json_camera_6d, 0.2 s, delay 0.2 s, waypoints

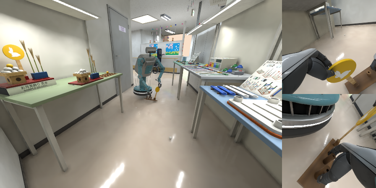R 157 66 2236, -24 95 19, 77 7 63, 76, tips 15 3 125, 21 92 125, 5 95 125. L 408 -153 2337, -35 94 4, -57 -25 78, 4, tips 14 -38 124, 21 -56 125, 4 -57 125. Base. Camera 1036, -1 -93 -37
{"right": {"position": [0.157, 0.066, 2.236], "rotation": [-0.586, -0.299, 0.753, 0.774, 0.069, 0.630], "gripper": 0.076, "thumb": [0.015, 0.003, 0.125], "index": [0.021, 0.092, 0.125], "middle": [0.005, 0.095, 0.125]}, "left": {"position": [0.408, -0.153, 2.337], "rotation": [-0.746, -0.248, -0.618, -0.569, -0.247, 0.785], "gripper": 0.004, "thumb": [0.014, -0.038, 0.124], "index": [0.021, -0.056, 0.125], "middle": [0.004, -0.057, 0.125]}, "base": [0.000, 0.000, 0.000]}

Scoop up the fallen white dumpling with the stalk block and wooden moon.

{"right": {"position": [0.155, 0.070, 2.237], "rotation": [-0.584, -0.301, 0.754, 0.775, 0.072, 0.628], "gripper": 0.061, "thumb": [0.017, 0.018, 0.125], "index": [0.018, 0.081, 0.126], "middle": [0.006, 0.087, 0.125]}, "left": {"position": [0.406, -0.149, 2.338], "rotation": [-0.748, -0.245, -0.617, -0.567, -0.247, 0.786], "gripper": 0.000, "thumb": [0.016, -0.057, 0.117], "index": [0.020, -0.043, 0.119], "middle": [0.004, -0.050, 0.122]}, "base": [0.000, 0.000, 0.000]}
